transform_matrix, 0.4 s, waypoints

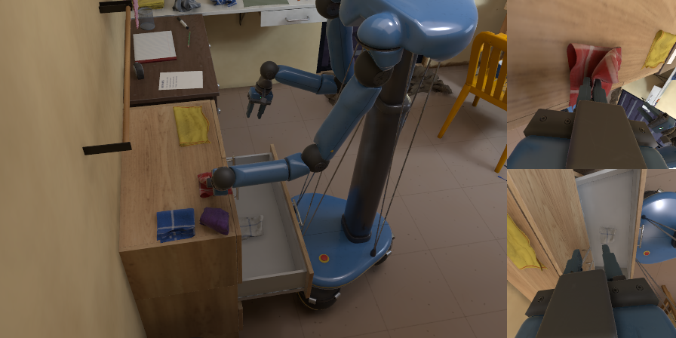R 353 -250 853, 27 0 -96, -96 -1 -27, 40. L 559 117 828, 7 -61 -79, -5 -79 61, 8. Base. Camera 643 1333 2124, -13 -70 -71, -98 17 1
right matrix: 0.007 -0.962 0.273 0.353 -1.000 -0.006 0.004 -0.250 -0.002 -0.273 -0.962 0.853; gripper: 0.040
left matrix: 0.996 -0.055 0.072 0.559 0.001 -0.789 -0.615 0.117 0.091 0.612 -0.785 0.828; gripper: 0.008
base: 0.000 0.000 0.000

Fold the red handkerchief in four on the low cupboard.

left matrix: 0.996 -0.037 0.078 0.559 0.005 -0.877 -0.480 0.119 0.086 0.478 -0.874 0.828; gripper: 0.025
